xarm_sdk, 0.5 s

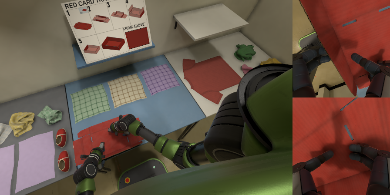R 406 23 3, 1 2 -100, -47 -88 -3, 34, tips 0 -26 129, 12 25 131, -12 25 131. L 307 162 29, 13 -6 -99, 88 -46 14, 45, tips 0 31 129, 12 -31 131, -12 -30 131. Base. Camera 88 -28 940, 46 -21 -86, -41 -91 0
right.set_servo_cartesian([405.6, 23.2, 3.0, -178.4, -0.1, -28.2])
right.set_gripper_position(231)
right.move_thumb(0.0, -26.1, 129.5)
right.move_index(11.5, 25.2, 130.6)
right.move_middle(-11.5, 25.3, 130.5)
left.set_servo_cartesian([307.4, 162.2, 29.3, 171.9, -0.2, 62.3])
left.set_gripper_position(301)
left.move_thumb(0.0, 31.2, 129.3)
left.move_index(11.5, -30.8, 131.1)
left.move_middle(-11.5, -30.5, 130.8)
base.move(0.0, 0.0, 0.0)

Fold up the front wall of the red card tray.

right.set_servo_cartesian([402.4, 21.5, -11.7, -180.0, 0.2, -28.0])
right.set_gripper_position(346)
right.move_thumb(0.0, -40.2, 135.5)
right.move_index(11.5, 26.4, 132.4)
right.move_middle(-11.5, 28.8, 132.5)
left.set_servo_cartesian([331.2, 147.0, 40.1, 168.1, -0.1, 60.4])
left.set_gripper_position(298)
left.move_thumb(0.0, 31.4, 129.4)
left.move_index(11.5, -28.7, 129.7)
left.move_middle(-11.5, -30.9, 131.3)
base.move(-0.1, 0.2, 0.0)
